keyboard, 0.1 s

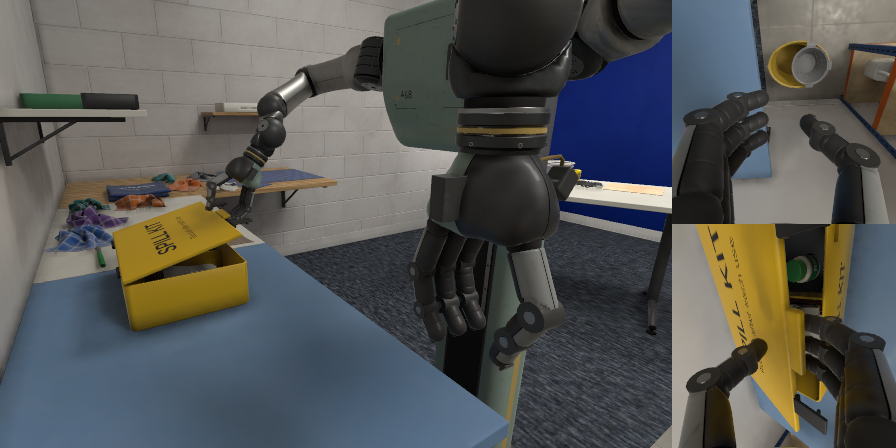R -289 232 922, -53 79 -32, 68 62 40, 33, tips 0 -26 145, 23 24 147, 0 24 147, -23 24 147. L 118 170 276, 1 100 0, 43 -1 -90, 31, tips 0 25 145, 23 -23 147, 0 -23 147, -23 -23 146. Base. Camera 412, 0 28 96, 100 -1 0

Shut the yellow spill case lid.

R> d1 f2 w1 x1
